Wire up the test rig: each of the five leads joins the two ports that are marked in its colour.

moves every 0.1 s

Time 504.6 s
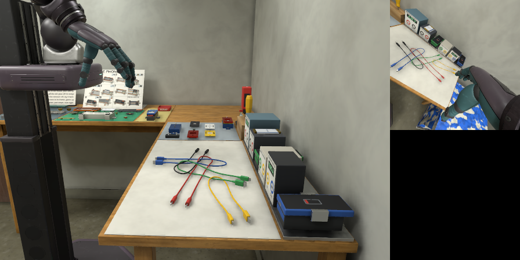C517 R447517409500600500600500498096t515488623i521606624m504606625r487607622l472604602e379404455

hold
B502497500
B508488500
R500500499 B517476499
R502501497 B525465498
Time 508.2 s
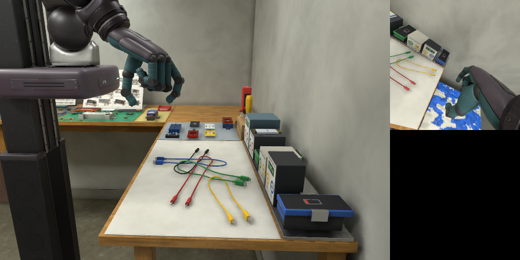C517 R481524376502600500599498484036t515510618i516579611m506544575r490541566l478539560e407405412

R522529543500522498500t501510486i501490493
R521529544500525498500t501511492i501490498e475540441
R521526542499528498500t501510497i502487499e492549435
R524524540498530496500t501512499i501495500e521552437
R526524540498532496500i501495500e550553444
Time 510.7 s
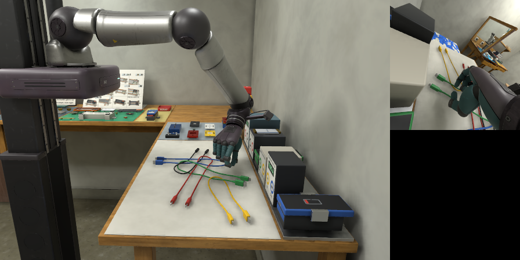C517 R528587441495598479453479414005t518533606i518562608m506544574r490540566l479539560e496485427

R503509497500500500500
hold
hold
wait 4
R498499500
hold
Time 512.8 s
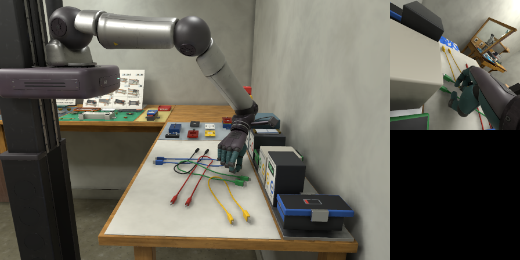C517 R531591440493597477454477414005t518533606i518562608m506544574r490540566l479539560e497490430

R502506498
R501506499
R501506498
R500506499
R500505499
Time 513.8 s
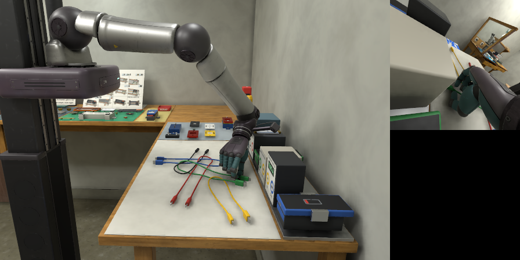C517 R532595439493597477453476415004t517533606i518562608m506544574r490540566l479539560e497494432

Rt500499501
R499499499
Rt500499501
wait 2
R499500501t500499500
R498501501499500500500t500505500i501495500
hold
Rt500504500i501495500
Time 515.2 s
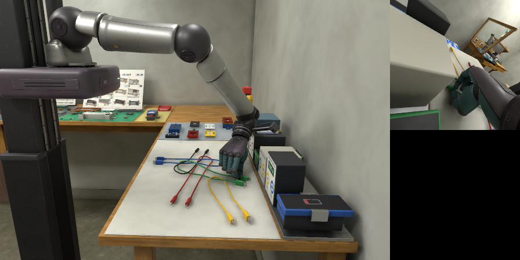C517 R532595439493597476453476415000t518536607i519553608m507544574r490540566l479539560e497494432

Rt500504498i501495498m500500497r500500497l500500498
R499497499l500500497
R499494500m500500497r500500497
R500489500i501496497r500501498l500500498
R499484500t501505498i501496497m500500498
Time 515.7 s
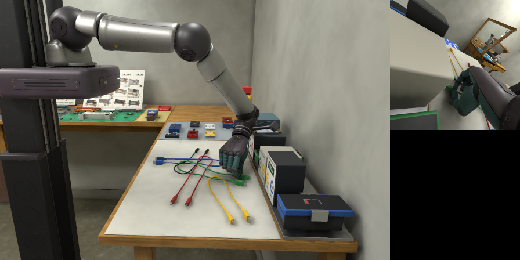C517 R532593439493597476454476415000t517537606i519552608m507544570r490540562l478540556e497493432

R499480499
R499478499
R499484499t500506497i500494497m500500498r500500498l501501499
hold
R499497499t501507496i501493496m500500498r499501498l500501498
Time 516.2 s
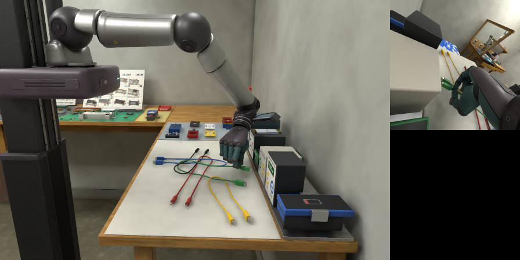C517 R532586439493597476453476415000t517537606i519551608m507544568r490541560l479540555e497487430

hold
Rm500500497r500501498l500500498
R499499500t501505498i501495497r500501497l500501498
R499496501502499499500m500501498
R499489503506498497500m500501499
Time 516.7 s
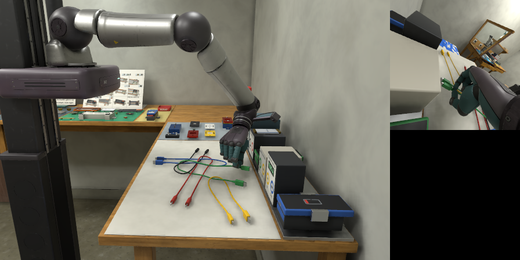C517 R532586439493597476454476415000t517537607i519551608m507544565r490543557l478541552e497487430

R500483504511497495500
R500479505516495492500
R499479507521494491500m500500499
R496480509525493489500t501506497l500500499
R494482512529492489500t501507496i501493496
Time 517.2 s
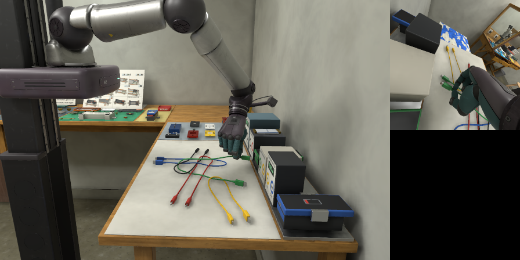C517 R532579443504600496458498409000t517537607i519551608m507545564r490543557l478542552e492475415

R492486515531491489500t501506497i501494497r500501499
R491491517532491489500t501507497i501493496e465497444
R489496517532491490500t501508496i502493495
R489500517533491491500t501509495i502492494
R489502517533491492500t501510495i501491494
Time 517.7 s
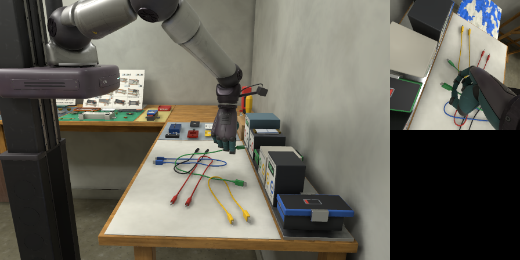C517 R529575452517587547475550417000t517537607i521551608m507545563r490543556l478542551e477473392

R490504517533491493500t501511494
R491506518533491494500
R494509517533491494500i500490493
R498512515532491495500
R504515511530492496500
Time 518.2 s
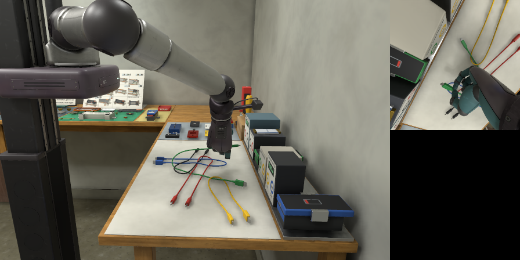C517 R526577461514552584490585449000t517537607i520551608m507545563r490543556l478542551e460492376

R509517506527492497500
R512517502523493498500
R514515500518495499500
R515511500512497499500t502509495i502491494e501527511
R515506500506498499500t502506497i501494496m500501499e511509510
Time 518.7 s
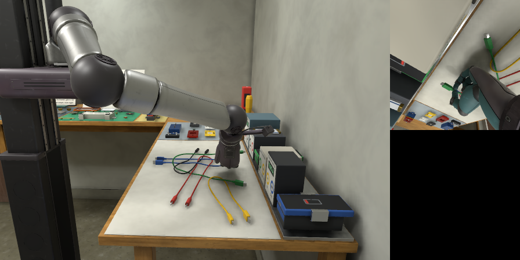C517 R531582463507522597496598478000t516537607i519551608m507545563r490543556l478542551e453514378

R513502500t502505498i501495497e513498507
Rm499500500l501500500e509497504
Rt501505497m500499501r500499500
hold
hold
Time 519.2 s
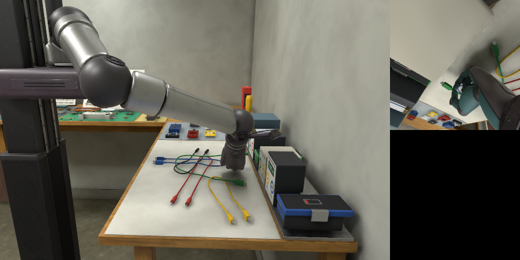C517 R535583463506520598497598480000t517537607i519551608m507545563r490543556l478542551e456514380

hold
hold
R498499500499496502500
R496499500498492503500
R495499500497489504500
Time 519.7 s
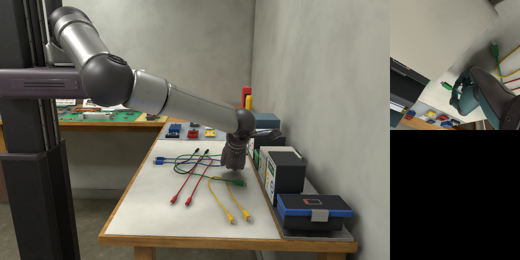C517 R534583463502521598496598479000t517537607i519551608m507544563r490543556l478542551e458513381

R494499500497489504500
R495499500498492503500
hold
hold
hold
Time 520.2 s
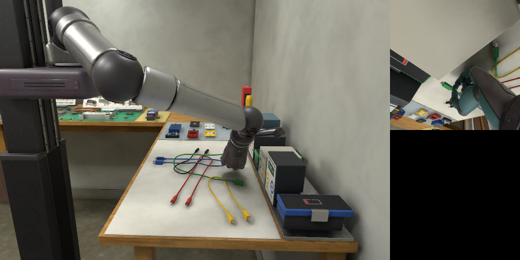C517 R532583462491524597494597476000t517537607i519551608m507544563r490543556l478542551e461512383

hold
hold
hold
hold
hold
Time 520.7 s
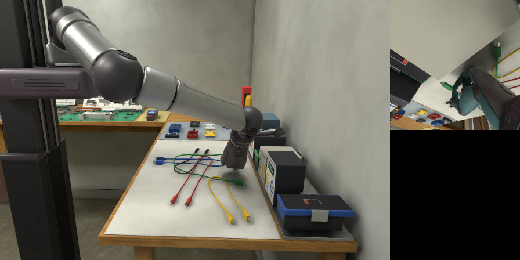C517 R532583462491524597494597476000t517537607i519551608m507544563r490543556l478542551e461512383

hold
hold
hold
R508500500
R515500499499499501500
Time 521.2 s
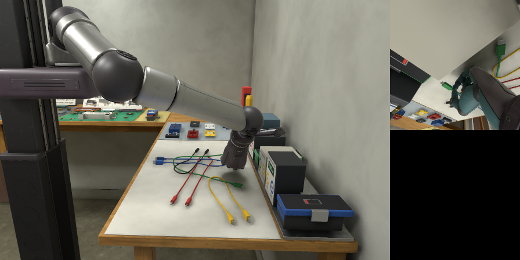C517 R533583462491524597494597476000t517537607i519551608m507544563r490543556l478542551e462512383

R517499500
R513499500
R508499500
R506499500
R504499500
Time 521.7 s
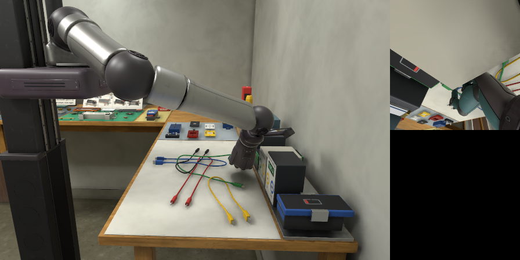C517 R538583462490524596493597475000t517537607i519551608m507544563r490543556l478542551e466512387

R504499500
R504499500
R504499500t501506497
Rt501507497i501493496
Rt502508496i502492495
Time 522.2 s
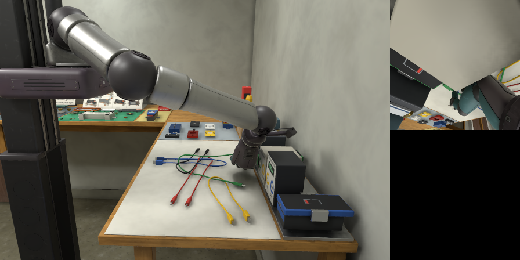C517 R540583462489524596493597475000t516537607i519552609m507544563r490543556l478542551e468512388

R502499499t502509495i502491494r500501500
Rt502510495m500501499
Rt502511494i502490493
R501499500
hold
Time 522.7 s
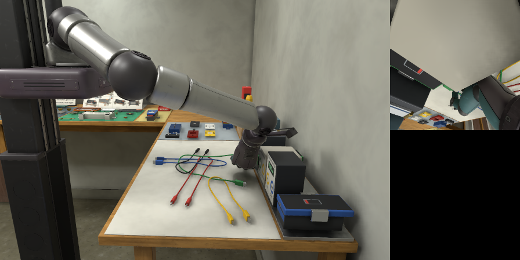C517 R540583462490524596493597475000t516538607i520552609m507545562r490543556l478542551e468512388

hold
hold
hold
hold
hold
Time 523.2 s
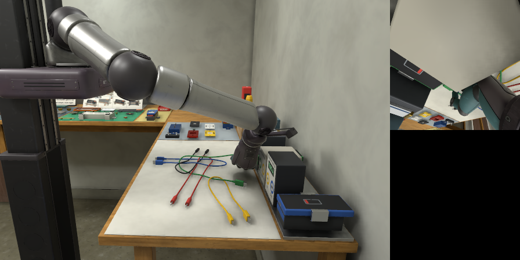C517 R540583462490524596493597475000t516538607i520552609m507545562r490543556l478542551e468512388

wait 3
R503499500
R506499500
R508499500
R509498500
hold
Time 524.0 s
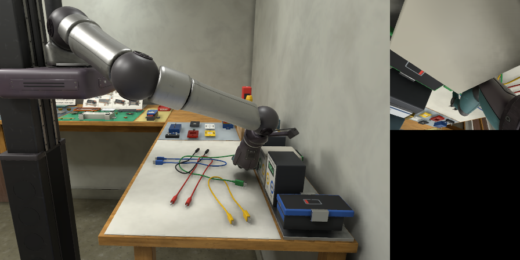C517 R541583462489524596493597475000t515538607i520552609m507545562r490543556l478542551e469512389

hold
hold
R506498499
R506498500
R507497500
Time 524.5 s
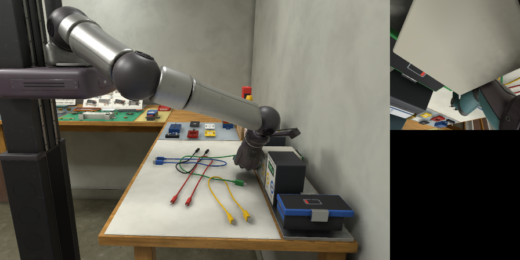C517 R542583462489524596493597475000t515538607i520552609m507545562r490543556l478542551e469512390

R508497500
hold
hold
hold
R502499500
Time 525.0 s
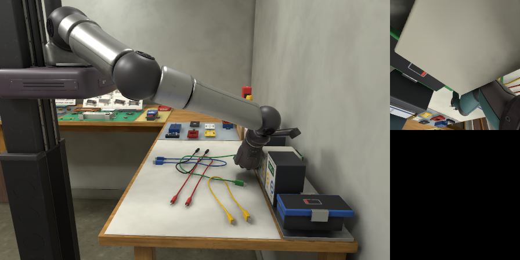C517 R542583462489524596493597475000t514538607i520553609m507545562r490543556l478542551e470512390

R498499500
R497500500t504506496i501493494m500499503r500499501l500499501
R498499500500500499500t503500498i500502497m500499506r500499504l500499503
Rt502495500i498508498m500498508r500498505l501497506
Rt502495501i498509500m499500506r500498508l501498507
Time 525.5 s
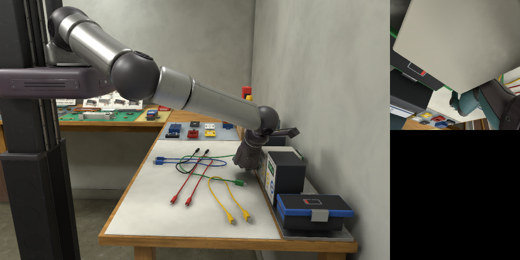C517 R542583462490524597494597475000t517535606i519557607m507544570r490541561l479539556e469512389

Rt501495501i498507501m499500506
Rt500498500i499502500m500500502r500499503
Rm500500502r500500501l500500501
Ri500499500m500500501
hold
Rm500500501
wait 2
R500497491i500501500
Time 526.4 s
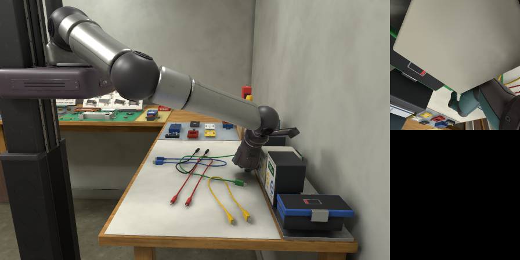C517 R542583462490524597494597475005t518532606i518561608m506543574r490540566l479539559e468512389

R500493483499500500500
R497487478496502501500
R493483480491503502500
R487479486485506503500i500499500
R481478492480508504500
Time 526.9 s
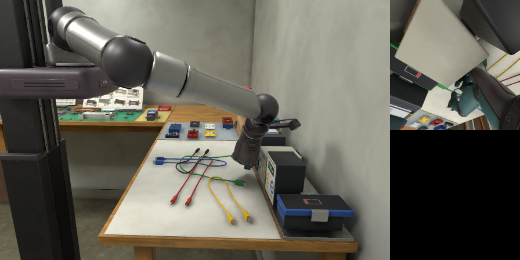C517 R540577454494536593490593464005t518532606i518562608m506544574r490540566l479539559e466505384

R476477496475509504500
R474478497472510505500
R474481494469511505500
R474484491468512505500
R475488488467511505500
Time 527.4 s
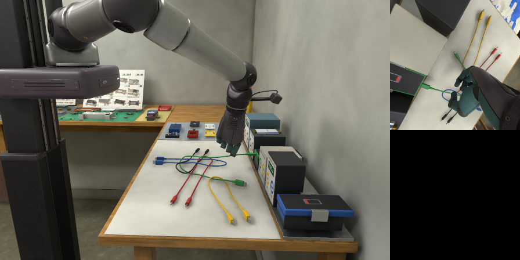C517 R529571450503572570475568431005t518532606i518562608m506544574r490540566l479539559e469478383

R476491486467510506500
R478494484467510506500
R480498482467509506500
R482503480467508506500
R485508479467507506500
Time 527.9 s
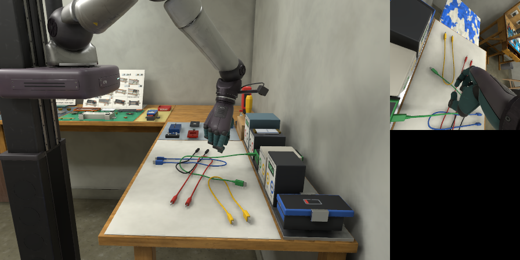C517 R520571441503596527460525412005t518532606i518562608m506544574r490540566l479539559e479462398

R492515482468506505500
R498520485469505505500
R504524489473504505500
R507526492477504505500
R508525494482503504500
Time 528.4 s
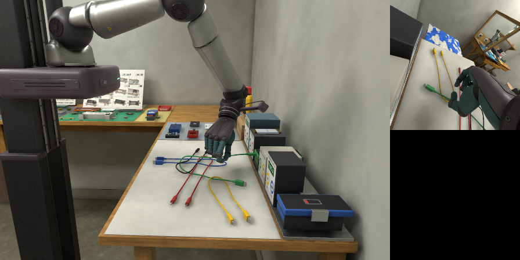C517 R521580434495599486453485413005t518532606i518562608m506544574r490540566l479539559e492470418

R507523495486502503500
R506520495492500502500
R505516496
R504510497
hold
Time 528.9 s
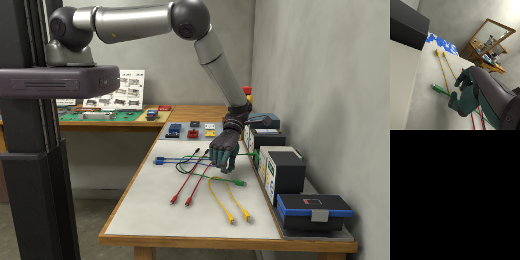C517 R524587432493597476454476415005t518532606i518562608m506544574r490540566l479539559e496480426

hold
R499500500
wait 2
R500500499
R501502499
R502504498500501500500
R503505498
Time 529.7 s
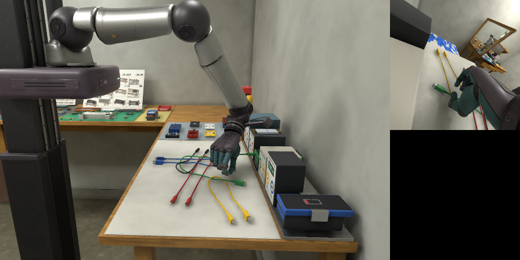C517 R524589432493597476453476415005t518532606i518562608m506544574r490540566l479539559e496481427

R503505498
R503505498
R503505498
R503506499
R502506499
